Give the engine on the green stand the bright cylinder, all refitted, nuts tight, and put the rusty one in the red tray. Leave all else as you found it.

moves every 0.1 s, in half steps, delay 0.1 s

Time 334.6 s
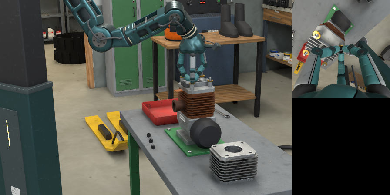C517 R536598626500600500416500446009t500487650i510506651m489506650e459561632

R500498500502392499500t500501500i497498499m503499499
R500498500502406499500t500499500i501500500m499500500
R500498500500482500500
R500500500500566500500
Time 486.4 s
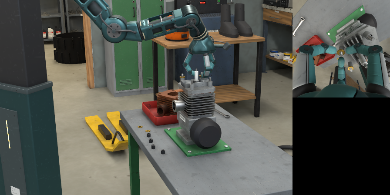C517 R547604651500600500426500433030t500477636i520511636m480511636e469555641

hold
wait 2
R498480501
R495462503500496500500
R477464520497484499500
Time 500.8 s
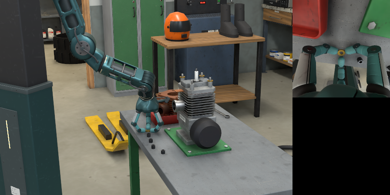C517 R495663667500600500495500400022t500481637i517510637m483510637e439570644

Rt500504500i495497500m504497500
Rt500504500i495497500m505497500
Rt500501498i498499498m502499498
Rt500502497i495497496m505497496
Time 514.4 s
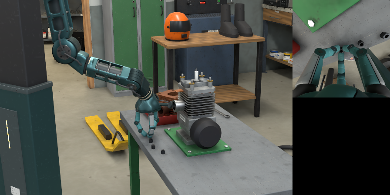C517 R496659652500600500431500427010t500487653i511507653m488507653e424573642

Rt500512493i484491490m515491491
hold
Rt500511494m514492492
hold
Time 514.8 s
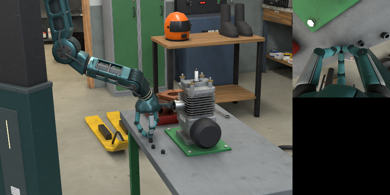C517 R496659652500600500431500427008t500489652i510506652m489507652e424573642

hold
R500484500
R500468500500498500500
R499456498501494497500
R499444498502488496500
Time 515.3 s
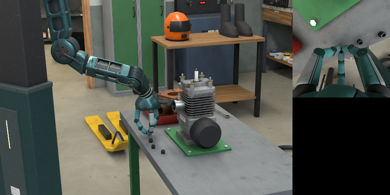C517 R496656652500600500432500427008t500489652i510506652m489507652e423573642

R498426497501482495500
R503410494501478495500
R512404493501476497500
R525402492501476497500
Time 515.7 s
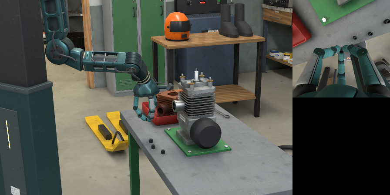C517 R496640651504600501442504419008t500489652i510506652m489507652e418573642

R535406493500476500500
R544410495499476503500
R551412496500476504500
R554414496499476505500
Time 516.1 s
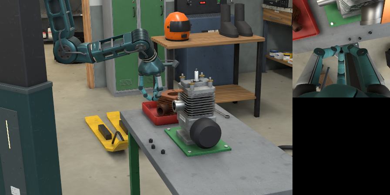C517 R503619650505600502458504410008t500489652i510506652m489507652e428572641

R556418497498476504500
R559420498499474503500
R564428499499472503500
R566440498498472504500
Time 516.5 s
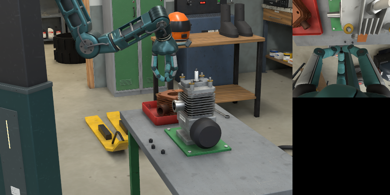C517 R515600649502600502476502403008t500489652i510506652m489507652e449566638

R558466501498476504500
R545490501498480501500
R523500500
hold
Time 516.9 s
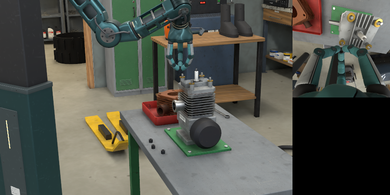C517 R528592649500600500494500400008t500489652i510506652m489507652e465557637

hold
R498500501
hold
R503506501500498500500
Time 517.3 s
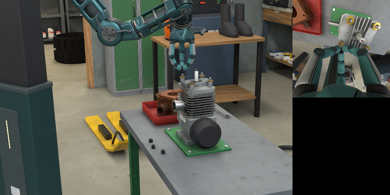C517 R529592649500600500495500400008t500489652i510506652m489507652e466557637

R503516501
R501518502
R498516501
R498514501
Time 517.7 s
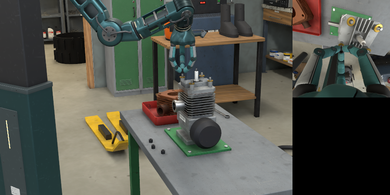C517 R529595649500600500496500400008t500489652i510506652m489507652e466557637

R500512500
R500510500
hold
hold
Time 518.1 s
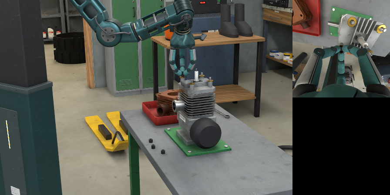C517 R529597649500600500496500400008t500489652i510506652m489507652e465557637

R500502500498546501500
R500502500498592501500
R498500501500610500500
R498502501500610500500t500508496i489494493m511494494
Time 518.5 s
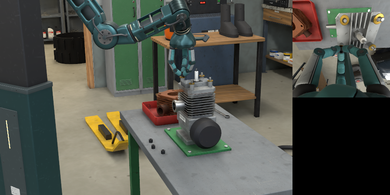C517 R529597649499600499463499407008t500489652i510506652m489507652e461560638

R498502501500610500500t500503499i496498498m504498498
R498500501499596498500t500499500i501500500m499500500
R498500501499518498500t500499500m499501500
R498502501500436500500t500498500i501501500m498501500
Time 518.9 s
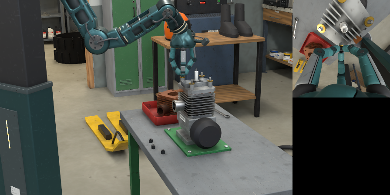C517 R529597649499600500408499460010t500487652i511506652m488507652e453565642

R500502500500400500500t500498499i501501499m497501500
R502500499502392499500t500501500i499500500m501499501
R503498501502392499500t500501500i499500500m503498501
R501498502500400500500t500499500i499500500
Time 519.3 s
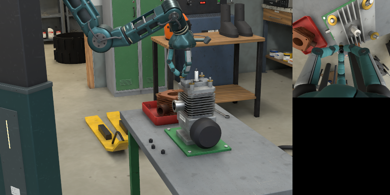C517 R529598649500600500449499414015t500485652i513508652m486508652e458562639

R501498502500438500500t500499500
R502500499500484500500t500505498i494496497m506497496
R501500497500542500500t500510496i488493494m512493493
R500500500500588500500t500512494i485491491m516491490
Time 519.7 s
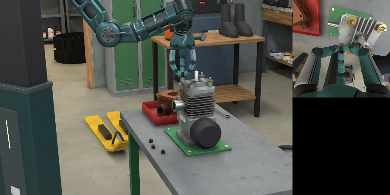C517 R529598649500600500494500400012t500486652i512507652m488507653e465558638

R500500500500606500500t500509496i488493493m514492492
R500498500500608500500t500507497i490494495m511494494
R498498501499608498500t500502499i497498498m504498498
R498498501499594498500t500499500i501500500m499500500
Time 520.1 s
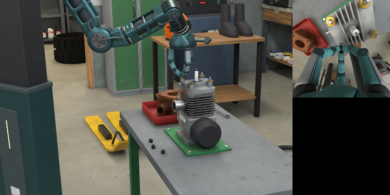C517 R529598649499600500429499430008t500488651i511506652m489506652e456563640

R498498501500518500500t500498500i501501500m499501500
R500500500500436500500t500498500i501501500m498501500
R500500500500398500500t500498500i501501500m498501500
R500500500502390499500t500499501i500500501m503498500
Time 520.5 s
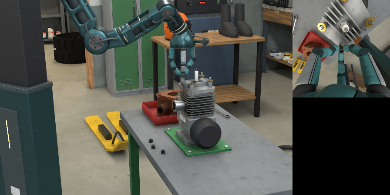C517 R529597649499600499419499442013t500485652i513507652m488507653e454564641

R502500499503390501500i499500500m505497500
R503500501501400502500i499500500
R501500502500438500500t500504498i494497497m505497496
R501500502500484500500t500508496i489494494m511494493
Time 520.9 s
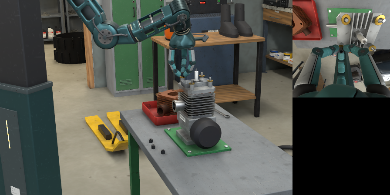C517 R529598649500600500485500401013t500484653i513508653m489507654e464559638

R502500499500542500500t500511494i485491491m515491489
R500500500500588500500
R500498500499606498500t500505498i491495495m510494494
R500498500499610498500t500504498i493496496m508495495
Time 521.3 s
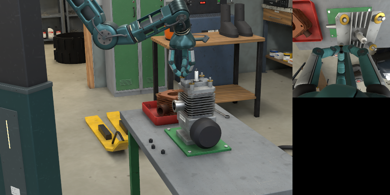C517 R529598649499600500463500407008t500488651i511506652m490506652e460561638

R500498500500610500500t500501500i497499499m503498499
R500498500500592500500t500500499i501500500m499500500
R501498502499516498500t500499500
R498500501500436500500t500498499i501501499m499501499
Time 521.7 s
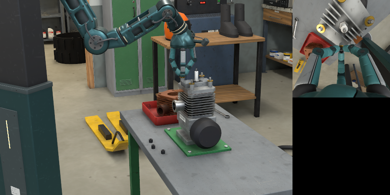C517 R529598649499600500408499461011t500487651i512507652m488507653e452565642

R499500498500398500500t500498500i501501499
R500500500500390500500t500500501i501500500m503498500
R501500502501390502500t500497502i501501501
R501500502501400502500t500499500i497499499m503498498
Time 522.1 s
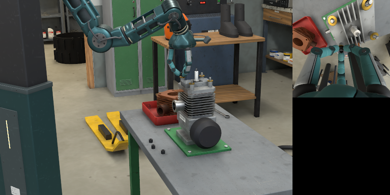C517 R529598649500600499449499414014t500485651i514508652m487507652e458562639

R502500499503438501500t500505497i491495495m508495494
R502500499502484499500t500510495i487492492m513492491
R502500499500542500500i488493493
R500498500498588501500
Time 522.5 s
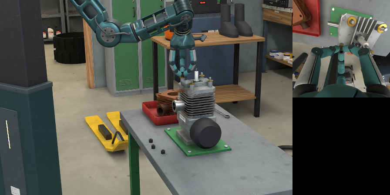C517 R529598649500600500494500400009t500487650i511506650m489506651e465558637

R500498500498606501500
R500498500499608498500t500504498i492495496m510494495
R498498501499608498500t500501499i497498498m503498498
R500498500501594497500t500499500i500500499m499500500
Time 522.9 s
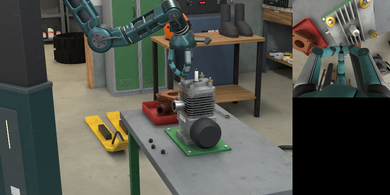C517 R529598649499600500429499430009t500487650i511506650m489506651e455563640

R501498502502518499500t500499500i501500500
R499498503500436500500
R500500500498398501500
R500502500500390500500t500498502i503502501m501499500
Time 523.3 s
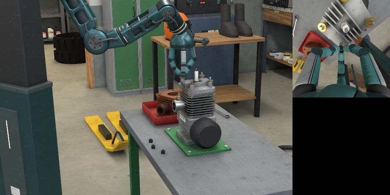C517 R529597649500600500419500442012t500486650i513507651m488507652e454564641

R500500500503390501500t500498501i500500501
R500500500501400502500t500503499i493496497m507496496
R502500499500438500500t500508496i487493493m513493492
R500500500500484500500t500509496i487493493m514492492
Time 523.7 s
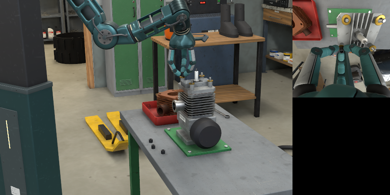C517 R529598649500600499485499401013t500485651i513507652m488507652e463559638

R500500500500542500500t500506497
R500500500500588500500
R500498500500606500500t500505498i491495495m511494494
R500498500500608500500t500504498i492496496m509495495
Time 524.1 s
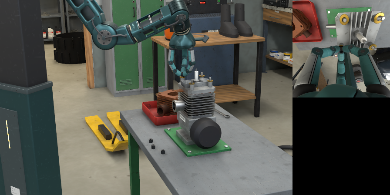C517 R529598649500600500463500407009t500487650i511506651m489506651e460561638

R501500502500608500500t500501499i497498498m503498498
R501500502499594498500t500499500i500500499m499500500
R500498500499518498500i501500500
R498500501500436500500
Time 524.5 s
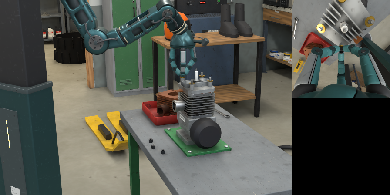C517 R529598649500600500408500460011t500486650i512507651m488507652e452565642

R500500500501398502500
R502502499501390502500t500496502i503501501m501500501
R502500499502390499500i502501501m499501501
R500498500502400499500t500501499i496498498m505497497
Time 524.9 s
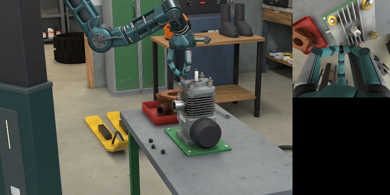C517 R529598649499600499449499414014t500485651i513508651m487507652e458562639

R500500500501438502500t500508497i489494495m511494494
R501500502501478502500t500511495i486492492m514492491
R501500502500496500500
Rt500506497i489494494
